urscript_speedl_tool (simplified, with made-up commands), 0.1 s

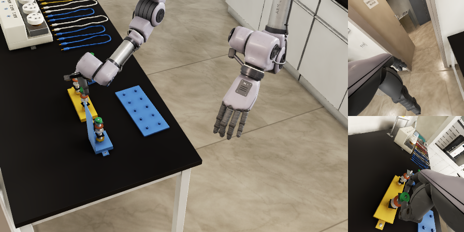R -295 1157 1305, 1 100 -1, -34 1 94, 13, tips 15 26 109, 22 63 110, 5 45 63, -12 43 56, -28 40 51. L 205 865 874, 0 100 0, 55 0 84, 96, tips 15 12 123, 26 -105 124, 5 -106 125, -16 -106 122, -40 -102 103. Base. Camera 1285, 4 70 71, 100 -5 0

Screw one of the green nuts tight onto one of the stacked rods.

right: speedl(in_tool([0.004, 0.008, -0.007, -0.04, -0.03, -2.09]), a=5)
right: rq_move(212)
right: set_thumb([0.001, -0.022, 0.000])
right: set_index([0.001, 0.026, -0.004])
right: set_middle([0.000, 0.000, 0.000])
right: set_ring([0.000, 0.000, 0.000])
right: set_little([0.000, 0.000, 0.000])
left: speedl(in_tool([0.000, 0.000, 0.000, 0.00, 0.00, 0.00]), a=5)
left: rq_move(0)
left: set_thumb([0.000, 0.000, 0.000])
left: set_index([0.000, 0.000, 0.000])
left: set_middle([0.000, 0.000, 0.000])
left: set_ring([0.000, 0.000, 0.000])
left: set_little([0.000, 0.000, 0.000])
set_base([0.000, 0.000, 0.00])
